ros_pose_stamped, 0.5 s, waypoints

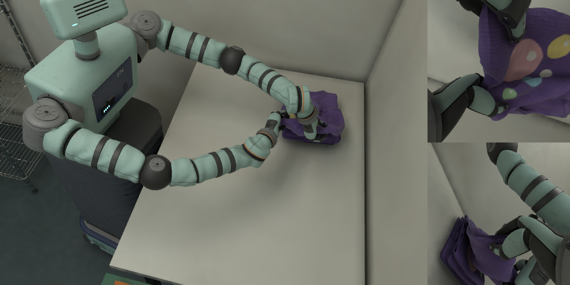R 594 211 130, 36 67 -65, -21 74 64, 5, tips 14 33 103, 18 49 104, 3 52 104. L 715 247 130, 50 74 -45, -16 59 79, 4, tips 13 -31 104, 18 -48 106, 4 -47 105. Base. Camera 732 -584 1018, -27 55 -79, 90 44 0
right_pose: {position: {x: 0.5942, y: 0.2113, z: 0.1297}, orientation: {x: -0.031, y: 0.908, z: 0.361, w: 0.212}}
right_gripper: {position: 0.0049}
right_thumb: {thumb_x: 0.0141, thumb_y: 0.0331, thumb_z: 0.1026}
right_index: {index_x: 0.0179, index_y: 0.0493, index_z: 0.1043}
right_middle: {middle_x: 0.0033, middle_y: 0.0518, middle_z: 0.1037}
left_pose: {position: {x: 0.7153, y: 0.2467, z: 0.1303}, orientation: {x: 0.048, y: 0.849, z: 0.451, w: 0.270}}
left_gripper: {position: 0.0042}
left_thumb: {thumb_x: 0.0132, thumb_y: -0.0307, thumb_z: 0.1040}
left_index: {index_x: 0.0181, index_y: -0.0478, index_z: 0.1055}
left_middle: {middle_x: 0.0038, middle_y: -0.0473, middle_z: 0.1047}
base: {forward: 0.0000, left: 0.0000, turn_left: 0.000}

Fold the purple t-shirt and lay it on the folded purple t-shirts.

right_pose: {position: {x: 0.5891, y: 0.2204, z: 0.1680}, orientation: {x: -0.048, y: 0.919, z: 0.323, w: 0.221}}
right_gripper: {position: 0.0001}
right_thumb: {thumb_x: 0.0139, thumb_y: 0.0425, thumb_z: 0.0990}
right_index: {index_x: 0.0171, index_y: 0.0421, index_z: 0.1019}
right_middle: {middle_x: 0.0034, middle_y: 0.0499, middle_z: 0.1029}
left_pose: {position: {x: 0.7122, y: 0.2558, z: 0.1684}, orientation: {x: 0.016, y: 0.874, z: 0.389, w: 0.292}}
left_gripper: {position: 0.0000}
left_thumb: {thumb_x: 0.0143, thumb_y: -0.0455, thumb_z: 0.0985}
left_index: {index_x: 0.0171, index_y: -0.0368, index_z: 0.1010}
left_middle: {middle_x: 0.0040, middle_y: -0.0424, middle_z: 0.1026}
base: {forward: -0.0002, left: 0.0006, turn_left: 0.000}
